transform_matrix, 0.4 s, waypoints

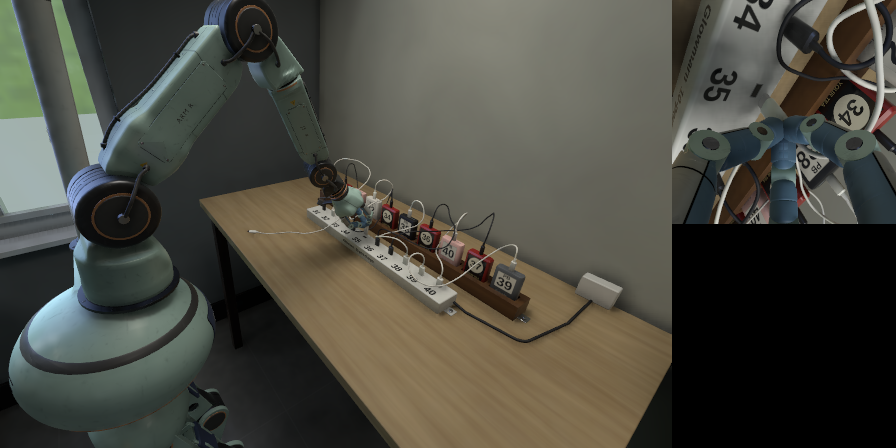R 593 27 92, 63 -4 -77, 78 -1 63, 0, tips 0 -8 147, 7 3 147, -6 3 147. Base. Camera -3 -620 556, 53 70 -48, 81 -59 3
matrix: 0.032 0.775 0.631 0.593 0.999 -0.005 -0.043 0.027 -0.030 0.632 -0.775 0.092; gripper: 0.000; thumb: 0.000 -0.008 0.147; index: 0.007 0.003 0.147; middle: -0.006 0.003 0.147
base: 0.000 0.000 0.000

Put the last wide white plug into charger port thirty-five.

matrix: 0.031 0.775 0.631 0.592 0.999 -0.004 -0.044 0.027 -0.031 0.632 -0.774 0.089; thumb: 0.000 -0.001 0.143; index: -0.001 -0.001 0.142; middle: 0.003 -0.001 0.142
